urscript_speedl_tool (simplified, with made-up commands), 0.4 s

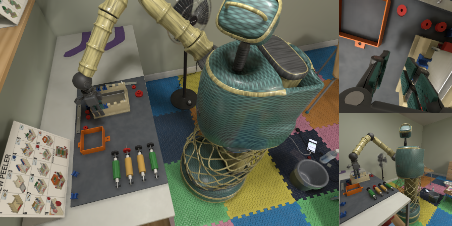R -434 880 672, 2 100 -1, -22 1 98, 35. Base. Camera 1012, -3 81 59, 100 4 0

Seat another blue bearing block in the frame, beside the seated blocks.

speedl(in_tool([0.084, -0.216, 0.038, -0.01, 0.02, 0.07]), a=5)
rq_move(176)
set_base([0.000, 0.000, 0.000])
